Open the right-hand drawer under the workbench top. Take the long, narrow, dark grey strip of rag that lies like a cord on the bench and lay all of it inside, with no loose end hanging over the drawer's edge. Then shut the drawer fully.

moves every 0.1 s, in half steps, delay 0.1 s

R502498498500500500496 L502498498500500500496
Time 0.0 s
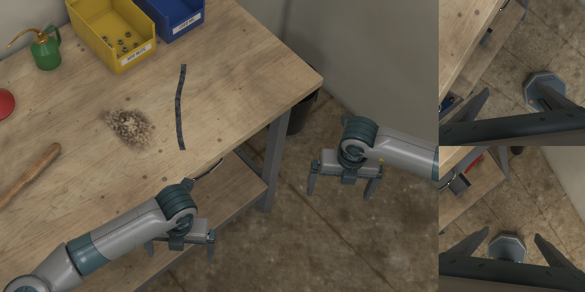C559 R584861436500600500600500491128e660800399 L487868399500600500600500491128e418813352

R494504503502502504500 L501496510502500500500
R481512508503504510490 L501492532504500500492
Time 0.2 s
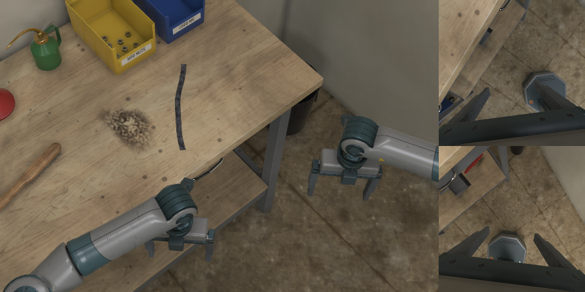C559 R583861436500600500600500491124e660800399 L487868400500600500600500491124e418813352

R461526516506506519500 L501486566508500499500
R441540528509508529491 L501482600512502499492
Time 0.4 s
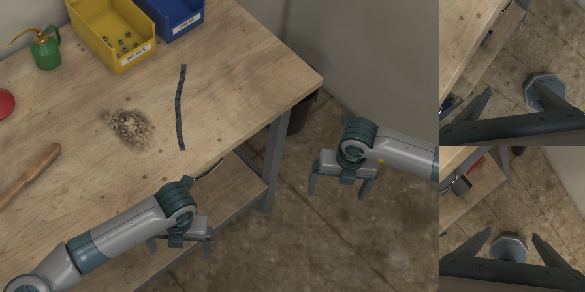C559 R582862437497600501599503490114e660801399 L487868402500600501600500491116e418813352

R425552536512512537500 L501480627516502498500
R416558541514514541490 L501480639518502498491e532486555
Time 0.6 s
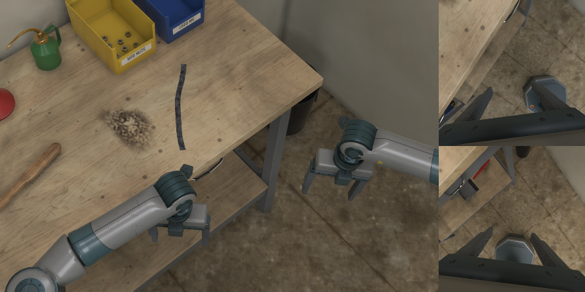C559 R575867441486599504598514487105e661807401 L487866414501600505600500490108e421812357

R412558542515514543500 L499480645520500500500e536484558
R410556540515514543491 L498480647520500500491e538484558
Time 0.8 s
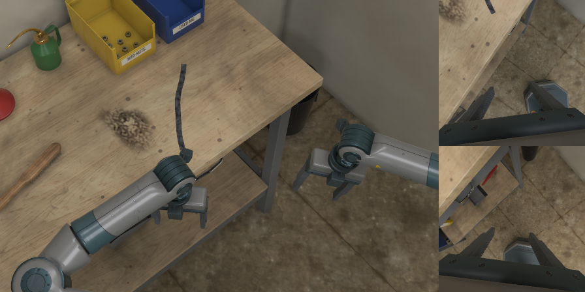C559 R570871443478597508596523484095e661810401 L487865422501600508599499490099e422812360

R408556542515514545500 L498484649520500500500e543486562
R408556542515514545490 L500486649520502498492
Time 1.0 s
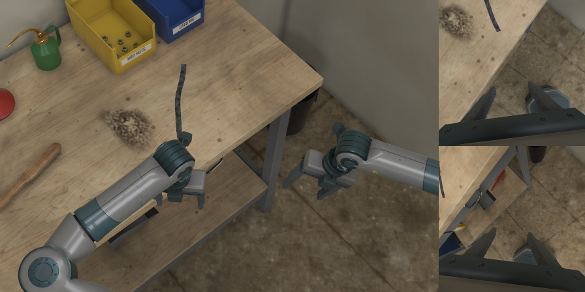C559 R562875447468594512592534482086e661816402 L487864435502599513599500490090e425810364

R410556544517514544500 L500490651520502498500
R412554544517514544491 L498492651522502498491
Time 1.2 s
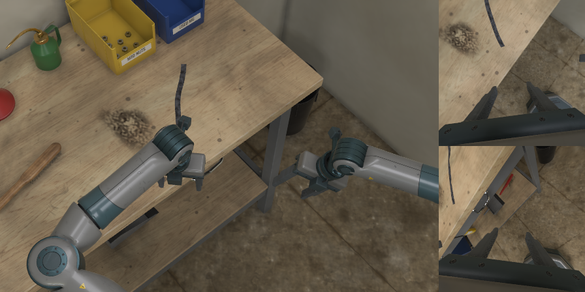C559 R553881451455587519585549479076e660827402 L486863450503598519599499489082e431809372

R412554542515514545500 L498494651522502500500
R412554542515514545490 L498496651522500500492e557502564
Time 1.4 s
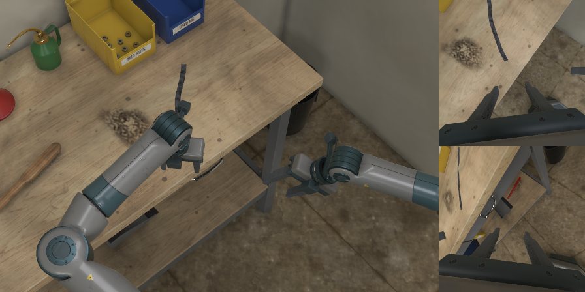C559 R545886455445580524577559478067e659834402 L486862462504597524599499489073e435809377

R412552542515514545500 L500500649522500500500e564500568
R412552544517514544491 L500502649522500500491
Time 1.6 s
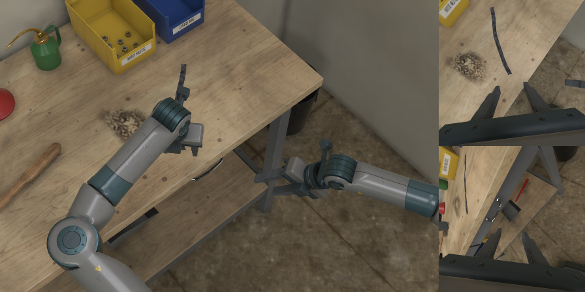C559 R538891459437572529569569478057e657843402 L486863475504596529599499488065e439809382

R414552543517514544500 L498504649522502500500
R414552541517514544491 L498508649520502500492
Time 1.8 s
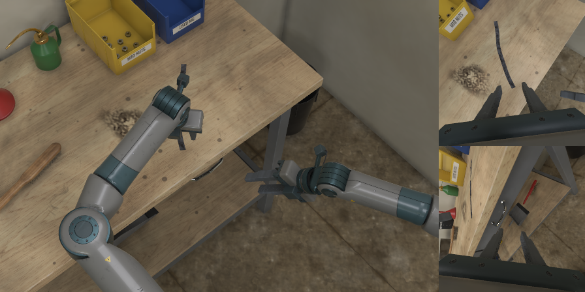C559 R531895463430563534559578478048e654852401 L486863487505594534599500488056e445810388

R416550541517514544500 L498510647520502498500
R420548541515514543497 L499512645520500498497e598524570
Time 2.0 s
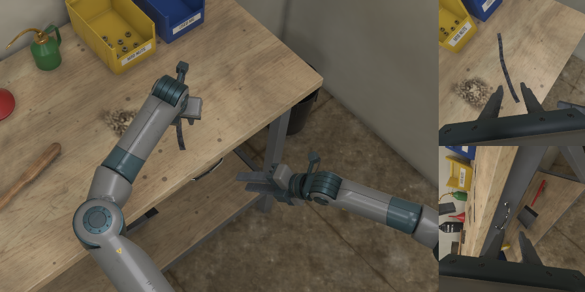C559 R524900466424552539548585479039e650861399 L485864499506592538599499487048e452812394

R431540533514514537500 L499512625518500500500e597518564
R448532526511512529500 L500506597516500500500
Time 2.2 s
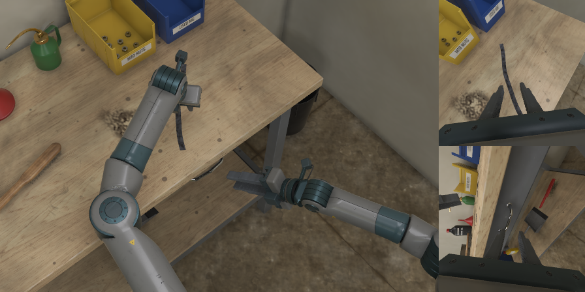C559 R519903469421545543540589481036e647866397 L485865508506591541599499487045e456813397

R467520514508508519500 L500502560
L501498530
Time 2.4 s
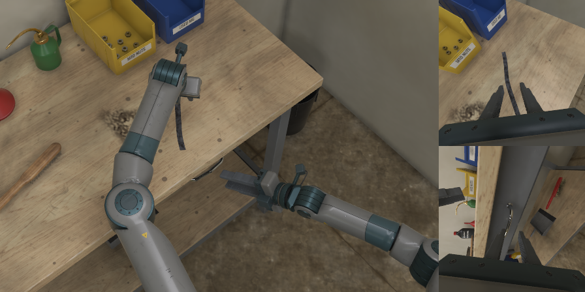C559 R515905471420537546533593482036e642873395 L485866516507589544599499487045e463813401

hold
R500498498
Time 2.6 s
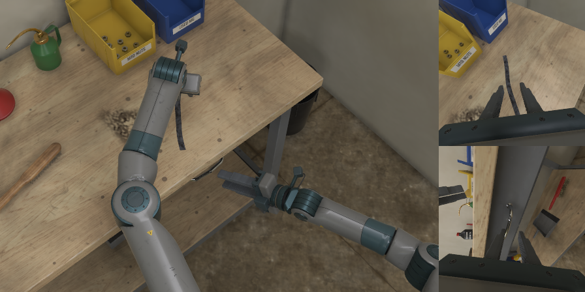C559 R513906472419534548530594483036e639877393 L485866519506589546599500487045e466814403

hold
hold
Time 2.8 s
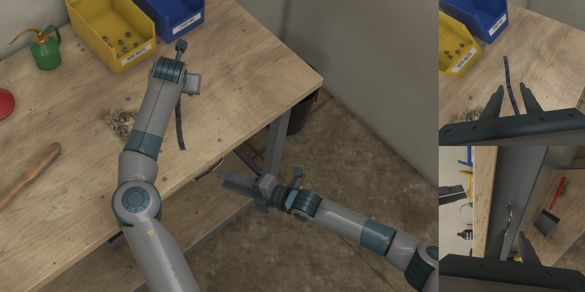C559 R513906472419534548530594483036e639877393 L485866519506589546599500487045e466814403

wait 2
R502496496 L502496496
R501494494 L503494494
hold
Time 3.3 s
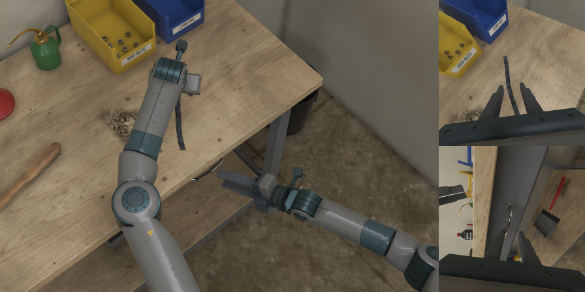C559 R513906472419534548530594483036e639877393 L485866519506588546599500487045e466814403

hold
hold
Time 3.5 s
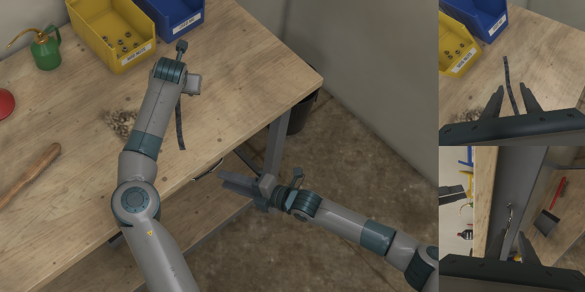C559 R513906471419534548530594483036e639877393 L485866518506588546599500487045e466814403

hold
R487494507 L496512498502492500500
R470492517 L492530499502484500497
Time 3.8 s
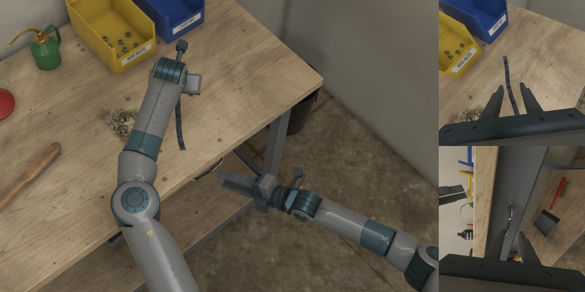C559 R513906472419534548530594483036e639877393 L485866518506588546599500488045e466814403

R454496525 L486552501502476500500
R449504528 L486562501500474500500
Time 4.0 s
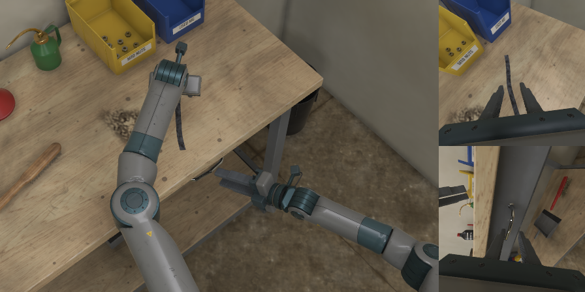C559 R509906474419534548529594483036e634874394 L484870519503588547600500494042e465816403

R451510527 L490560501500480500500
R458512525 L496548498
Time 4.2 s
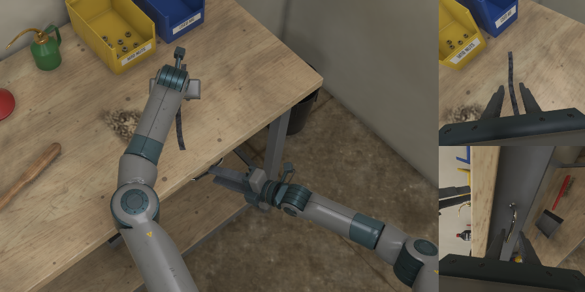C559 R505907476419534547530594483036e629871396 L483876519500588547600500501042e465818403

R472506517 L500532496
R485502510e463462512 L500516496
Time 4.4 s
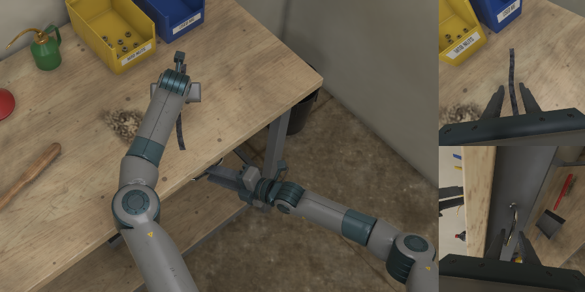C559 R502908479419534548529594483036e624867397 L482879519499588547600500503042e465820403

Re479474508
hold
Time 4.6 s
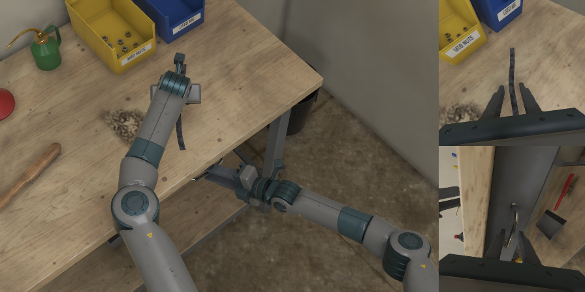C559 R501908479419534548529594483036e623866397 L482879519499588548600500503042e465820403

L502508498
R499496494500500500464 L502508498500500500460
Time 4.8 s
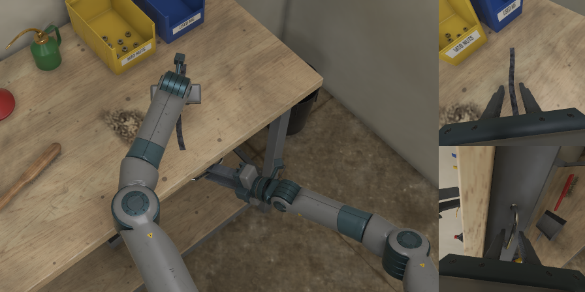C559 R501908480419534548529594483036e622864398 L482879519499588548600500503042e465820403

L502508496500500500460
L502508498500500500468
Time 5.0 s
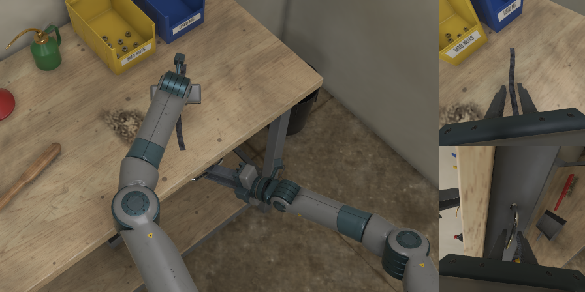C559 R500908479419534548529594483013e622864398 L482879519499588548600500503002e464820403

R501498494500500500500
R503498492 L504506498498500500500
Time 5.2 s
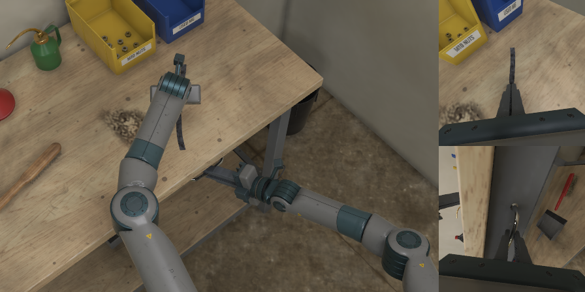C559 R500908480419534548528594482013e622864398 L482879519498588548600500503002e465820403

R508500483 L507496493
R517500470 L510482485496500500500
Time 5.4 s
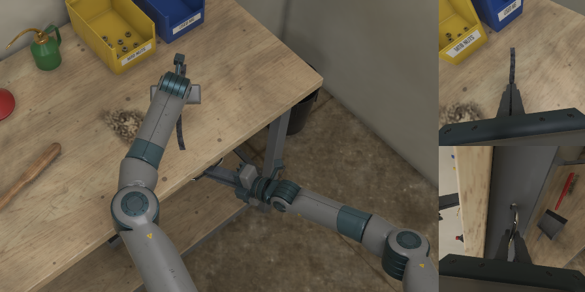C559 R501908479419533548528594481013e622865398 L482879519498588548600500503002e465820403

R535500448 L517458472496500500500
R554500424 L524434459494500499500
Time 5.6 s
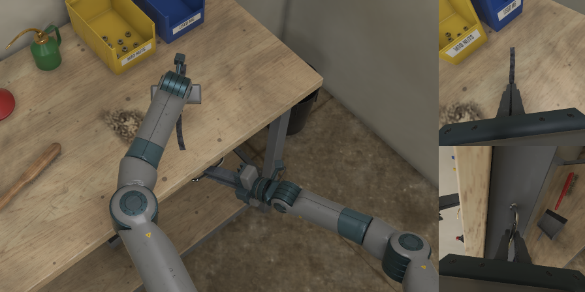C559 R502908478419533548527594481013e625871396 L483878518498589546600500503002e464819403

R574500402 L530414444492500499500e491452489
R583500391 L535412432488500499500
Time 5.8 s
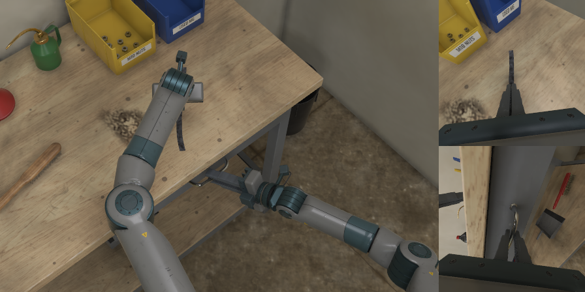C559 R508908471419534549528594481013e634880391 L485872514499589545600500503002e462815401

R583500391 L540420421486500499500
R581500393 L543432415482502500500
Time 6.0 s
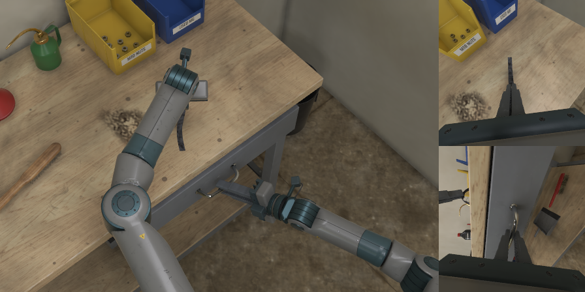C559 R515908463420534549528594481013e642888386 L488865508498591542600500503002e460811399

R579500393 L546446407480500500500
R579500393 L550454400478500498500
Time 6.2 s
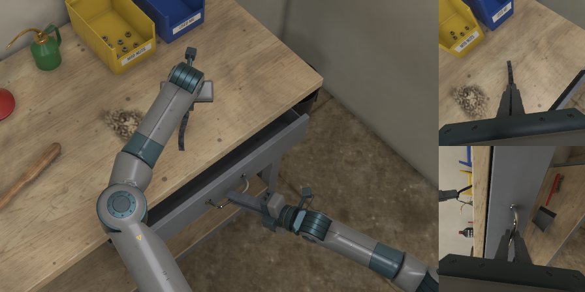C559 R522908455420534549527594480013e650893381 L492860501499593537600500503002e459808398

R581500391 L555464394476500499500e495472490
R581500391 L555470394476500499500e499472494
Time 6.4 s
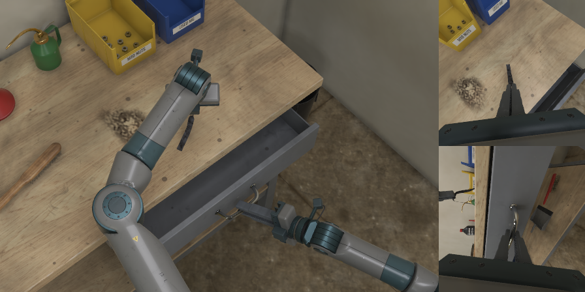C559 R527908449420534549527594480013e654896378 L495858495499594533600500503002e458806397

R577500393 L552478400478500500500e499476494
R570500402 L545482411480500500500
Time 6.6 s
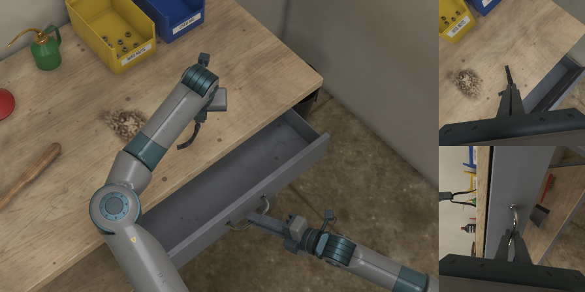C559 R534908440420534550527594480013e661899372 L499855487499596527600500503002e457804396

R556500420 L537486428484500500500
R540500437 L527490447486500499500
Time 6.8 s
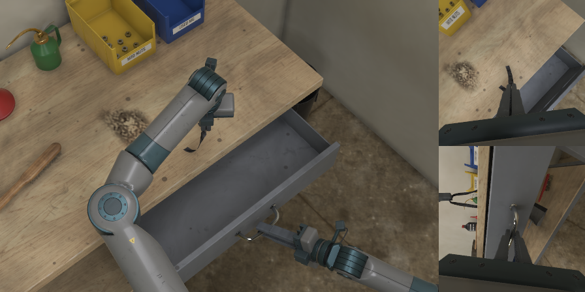C559 R540908433420534550527594480013e668902367 L503854480499597523600500503002e456802395

R522500459 L516492466
R509500475
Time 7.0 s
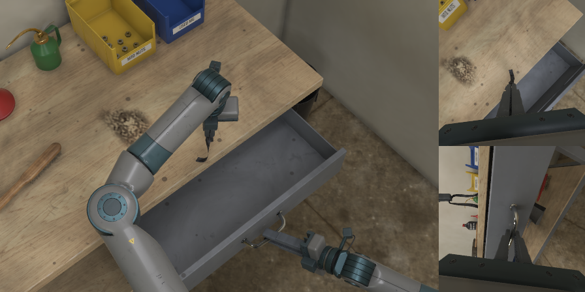C559 R543908429420534550527594480013e672903363 L505853476499598519600500503002e456801394

hold
L502498496
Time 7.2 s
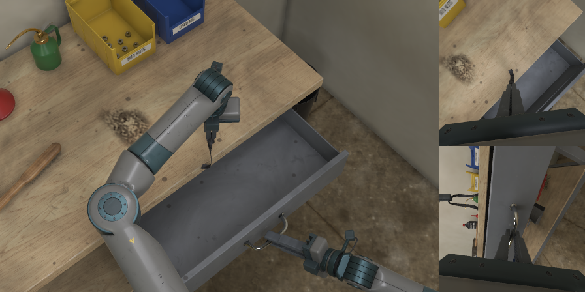C559 R544908428420534550527594480013e674904362 L505853475499598518600500503002e456801395

hold
hold
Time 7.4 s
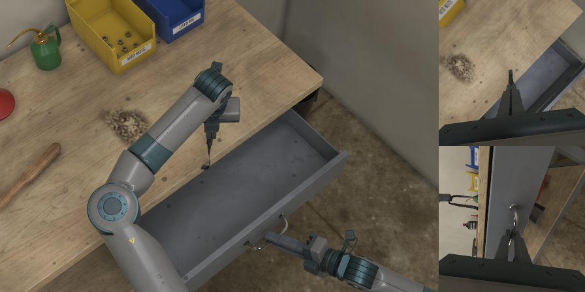C559 R544908428420534549527594480013e674904362 L505853475499598518600500503002e456801395

hold
hold
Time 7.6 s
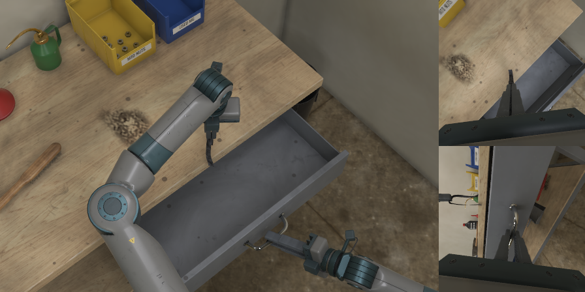C559 R544908428420533549527594480013e674903362 L505853475499598518600500503002e456801395

hold
hold
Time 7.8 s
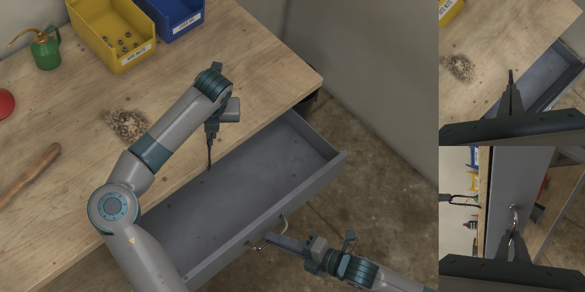C559 R544908428420533549527594480013e674903362 L505853475499598518600500503002e456801395

hold
hold
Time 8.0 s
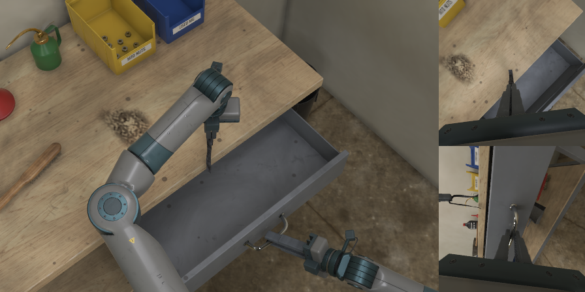C559 R544908428420533549527594480013e674903362 L505853475499598518600500503002e456801395

hold
hold
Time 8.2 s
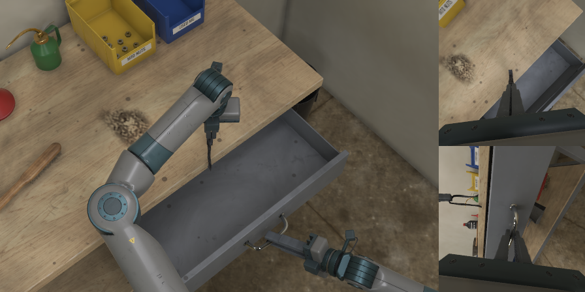C559 R544908428419533549527594480013e674903362 L505853475499598518600500503002e456801395

hold
hold
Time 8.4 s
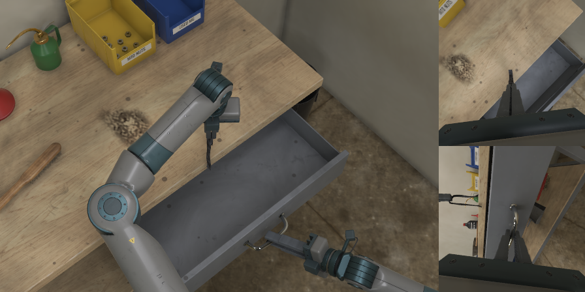C559 R544908428419533549527594481013e674903362 L505853475499598518600500503002e456801395

hold
hold
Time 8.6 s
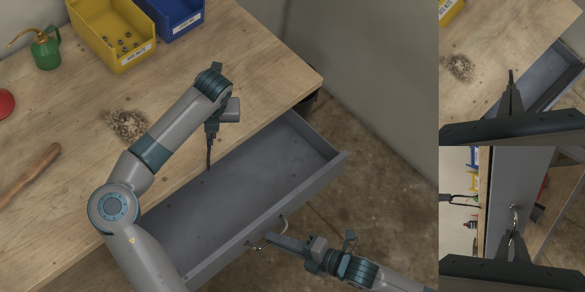C559 R544908428419533549527594481013e674903362 L505853475499598518600500503002e456801395

hold
hold
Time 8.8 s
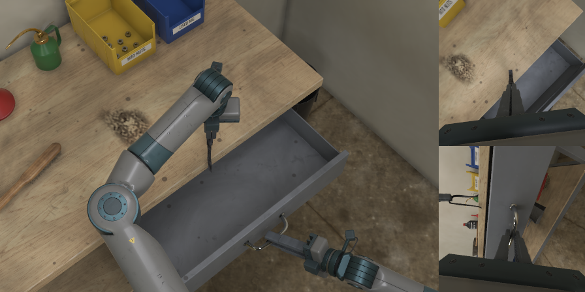C559 R544908428419533549527594481013e674903362 L505853475499598518600500503002e456801395

hold
L508494483
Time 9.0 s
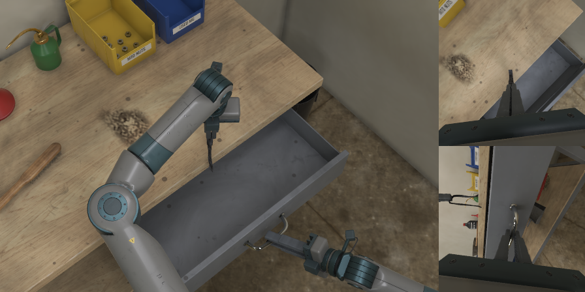C559 R544908428419533549527594481013e674903362 L505853475499598518600500503002e456801395

L518492466
L532488440498502500500
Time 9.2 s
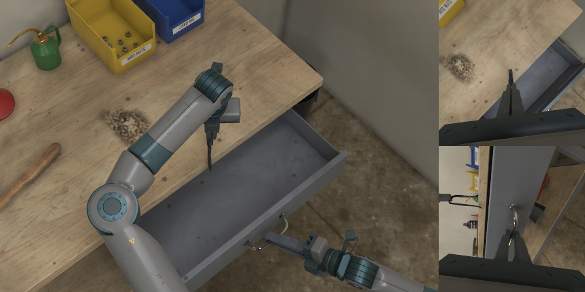C559 R544908428419533549527594481013e674903362 L506853474499598518600500503002e456801394

L542486423496502498500
L549494410494502499500e487494487
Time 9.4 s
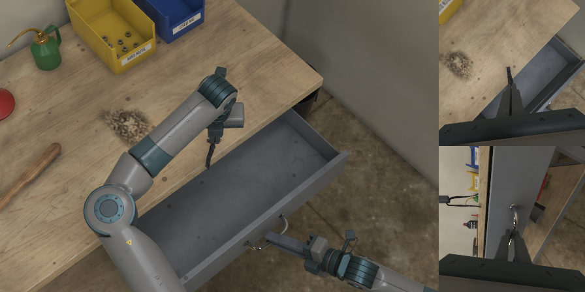C559 R544908428419533549527594481013e674903362 L509852469499598518600500503002e455801393

L551510408494500499500e489494489
L546544423
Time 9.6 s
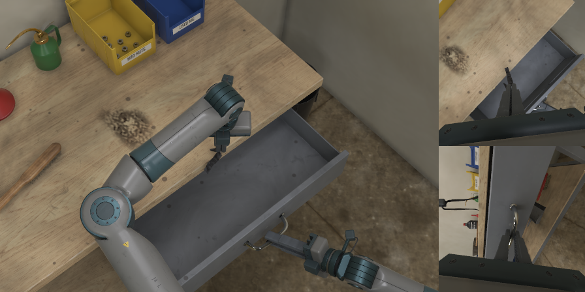C559 R544908428419533549527594481013e674903362 L514853460500599516600500502002e453800391

L538576446
L527604471496500498500
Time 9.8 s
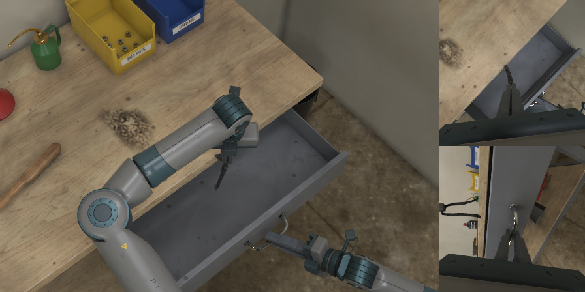C559 R544908428419533549527594481013e674903362 L517858455499599515600500503002e452801391

L519616488
L516620498
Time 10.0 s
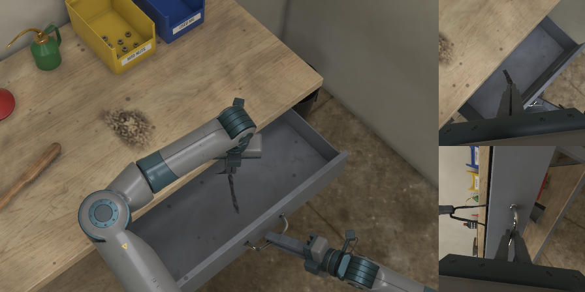C559 R544908428419533549527594481013e674903362 L519867454500599514600500503002e452806392

L518618502e510556519
L523614508e518550522
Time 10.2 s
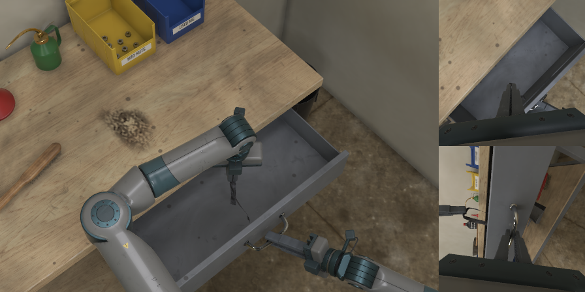C559 R544908428419533549527594481013e674903362 L520875454500599514600500503002e452808393

L527610509
L534606513
